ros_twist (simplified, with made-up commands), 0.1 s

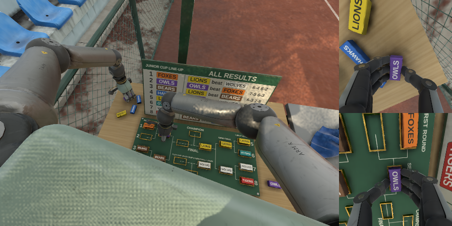R 393 153 37, 5 6 -100, 98 19 6, 24, tips 0 -21 145, 23 21 147, 0 21 146, -23 20 147. L 550 470 31, 0 0 -100, 49 87 0, 20, tips 0 19 144, 23 -19 146, 0 -18 147, -23 -18 146. Base. Head 20 60. Camera 119 26 798, 46 17 -87, 34 -94 0

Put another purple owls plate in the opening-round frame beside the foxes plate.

right_twist: {linear: {x: 0.000, y: 0.000, z: 0.000}, angular: {x: 0.00, y: 0.00, z: 0.00}}
right_gripper: {position: 0.034}
right_thumb: {thumb_x: 0.000, thumb_y: -0.041, thumb_z: -0.001}
right_index: {index_x: 0.000, index_y: 0.033, index_z: 0.000}
right_middle: {middle_x: 0.000, middle_y: 0.033, middle_z: 0.000}
right_ring: {ring_x: 0.000, ring_y: 0.043, ring_z: 0.000}
left_twist: {linear: {x: -0.072, y: -0.039, z: 0.088}, angular: {x: 0.02, y: 0.00, z: 0.71}}
left_gripper: {position: 0.005}
left_thumb: {thumb_x: 0.000, thumb_y: 0.000, thumb_z: 0.000}
left_index: {index_x: 0.000, index_y: 0.000, index_z: 0.000}
left_middle: {middle_x: 0.000, middle_y: 0.000, middle_z: 0.000}
left_ring: {ring_x: 0.000, ring_y: 0.000, ring_z: 0.000}
cmd_vel: {linear: {x: 0.000, y: 0.000}, angular: {z: 0.00}}
head: {pan: 0.00, tilt: 0.00}
